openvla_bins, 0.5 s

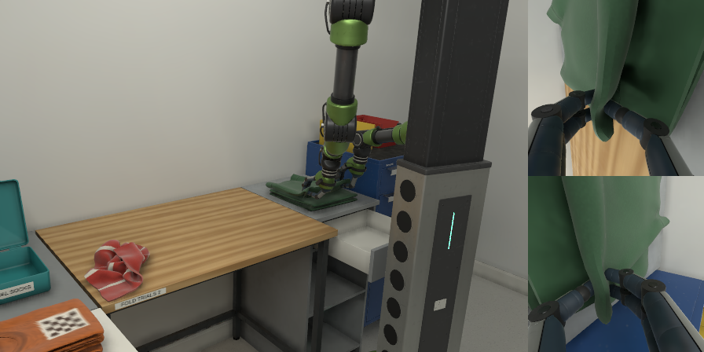R 336 18 2139, -47 50 73, -42 -85 31, 4, tips 0 -26 143, 12 -5 144, -12 -6 144. L 190 76 2014, -47 49 73, 42 85 -31, 2, tips 0 -7 141, 12 -27 146, -12 -26 146. Base. Camera 1497, 3 -96 -28

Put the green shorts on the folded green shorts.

136 139 121 128 128 128 0 128 128 128 128 128 128 128 128 128 136 139 120 129 127 129 0 128 128 128 128 128 128 128 128 128 128 128 128
